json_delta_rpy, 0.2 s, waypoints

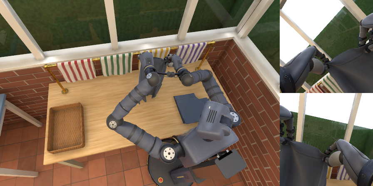R 555 -24 496, 73 22 -65, 67 -43 60, 0, tips 15 37 125, 22 51 126, 9 54 128, -13 47 122, -28 49 109. L 585 109 541, 66 -9 -75, -70 29 -65, 0, tips 15 -38 124, 21 -50 126, 9 -53 127, -13 -47 122, -28 -49 109. Base. Camera 15 445 1273, 43 -24 -87, -43 -90 3

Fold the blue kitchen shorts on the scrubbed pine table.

{"right": {"position": {"x": -0.1, "y": -1.0, "z": 2.5}, "rotation": {"roll": -3.2, "pitch": 0.7, "yaw": 0.0}, "thumb": {"thumb_x": 5.0, "thumb_y": 36.9, "thumb_z": -19.0}, "index": {"index_x": -4.4, "index_y": -23.5, "index_z": -11.9}, "middle": {"middle_x": -4.8, "middle_y": -14.3, "middle_z": -8.2}, "ring": {"ring_x": 0.1, "ring_y": 0.5, "ring_z": -0.1}, "little": {"little_x": 0.1, "little_y": 0.8, "little_z": 0.0}}, "left": {"position": {"x": -0.2, "y": 0.9, "z": -6.1}, "rotation": {"roll": -2.8, "pitch": 0.5, "yaw": 0.0}, "thumb": {"thumb_x": 5.1, "thumb_y": -33.5, "thumb_z": -17.8}, "index": {"index_x": -2.9, "index_y": 21.8, "index_z": -11.2}, "middle": {"middle_x": -3.6, "middle_y": 13.7, "middle_z": -7.6}, "ring": {"ring_x": 0.0, "ring_y": 0.1, "ring_z": 0.0}, "little": {"little_x": 0.1, "little_y": 0.0, "little_z": 0.0}}}
